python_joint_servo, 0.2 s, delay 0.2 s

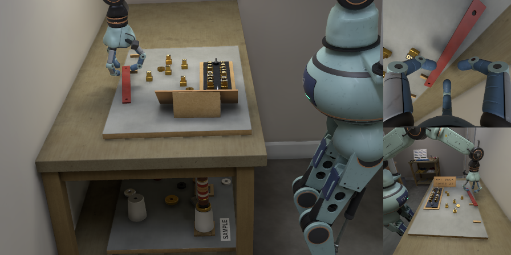R joints -2 55 60 -3 59 -4, 656 7 69, 2 -5 -100, 99 13 1, 45, tips 0 -31 132, 26 15 133, -26 15 133. Torso joints 316. Base. Camera 390 1538 722, 4 -87 -49, -100 -2 -4
arm.servo_j([-0.028, 0.966, 1.048, -0.056, 1.034, -0.076])
arm.gripper.move(0.045)
arm.move_thumb(0.000, -0.031, 0.132)
arm.move_index(0.026, 0.015, 0.133)
arm.move_middle(-0.026, 0.015, 0.133)
torso.move(0.316)
base.move(0.000, 0.000, 0.000)

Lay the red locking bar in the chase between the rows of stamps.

arm.servo_j([-0.025, 1.000, 1.048, -0.057, 1.000, -0.068])
arm.move_thumb(0.000, -0.030, 0.132)
